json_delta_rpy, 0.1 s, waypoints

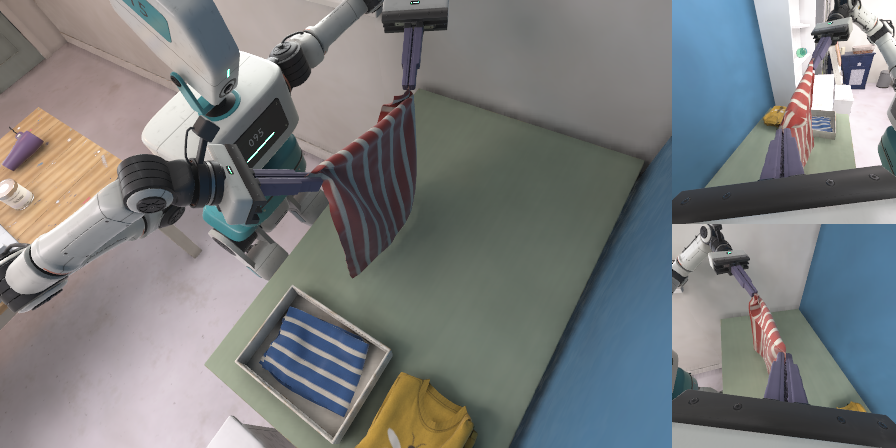R 419 -87 475, 34 69 -63, 90 -44 0, 2. L 421 223 432, 37 -84 -40, -91 -41 0, 2. Base. Camera 770 -321 1004, -43 30 -85, 80 57 -20

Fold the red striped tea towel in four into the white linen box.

{"right": {"position": {"x": -2.2, "y": -1.0, "z": -1.8}, "rotation": {"roll": 0.1, "pitch": 0.3, "yaw": 0.4}, "grip": 0.00}, "left": {"position": {"x": -2.0, "y": -0.5, "z": -1.5}, "rotation": {"roll": 0.0, "pitch": 0.1, "yaw": -0.3}, "grip": 0.00}, "base": {"forward": -0.2, "left": -0.1, "turn_left": 0.0}}
